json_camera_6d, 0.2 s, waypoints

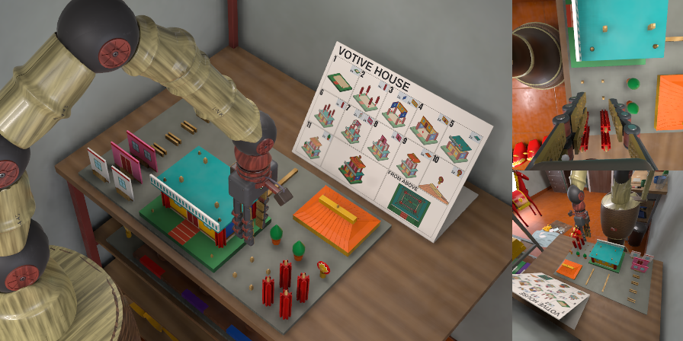R -7 115 1635, -1 66 75, 67 -55 49, 36. Base. Camera 1461, 0 -66 -75
{"arm": {"position": [-0.007, 0.115, 1.635], "rotation": [-0.741, -0.511, 0.435, 0.671, -0.554, 0.493], "gripper": 0.036}, "base": [0.000, 0.000, 0.000]}

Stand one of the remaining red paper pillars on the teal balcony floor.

{"arm": {"position": [0.037, 0.138, 1.621], "rotation": [-0.741, -0.503, 0.446, 0.672, -0.555, 0.491], "gripper": 0.036}, "base": [0.000, 0.000, 0.000]}
